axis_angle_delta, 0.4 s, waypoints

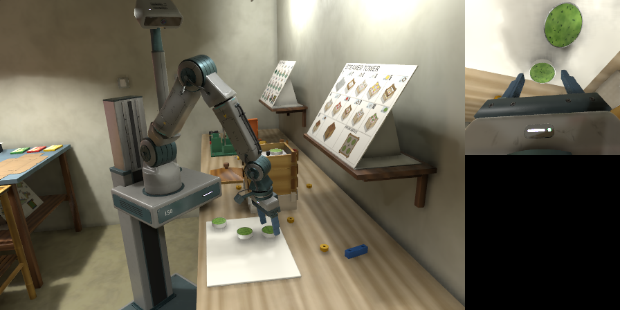R 487 121 47, 6 16 -98, -93 38 1, 76. Base. Camera 1078 -683 615, -65 70 -29, 74 67 -6

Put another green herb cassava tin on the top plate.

position: 0.0 0.0 -1.4; rotation: 0.23 -0.97 -0.04 0.7
base: 0.0 0.0 0.0
